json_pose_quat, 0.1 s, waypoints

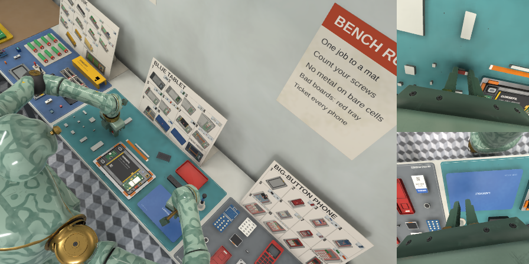R 404 -324 86, 0 0 -100, -16 99 0, 13. L 486 164 22, -1 0 -100, -1 -100 0, 23. Base. Camera 57 -499 1282, 48 27 -84, 68 -72 15
{"right": {"position": [0.404, -0.324, 0.086], "rotation": [0.002, 0.083, -0.997, 0.000], "gripper": 0.013}, "left": {"position": [0.486, 0.164, 0.022], "rotation": [0.001, -1.000, 0.005, 0.003], "gripper": 0.023}, "base": [0.000, 0.000, 0.000]}

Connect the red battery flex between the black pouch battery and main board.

{"left": {"position": [0.484, 0.160, 0.033], "rotation": [0.002, -1.000, 0.003, 0.000], "gripper": 0.021}, "base": [0.000, 0.000, -0.001]}
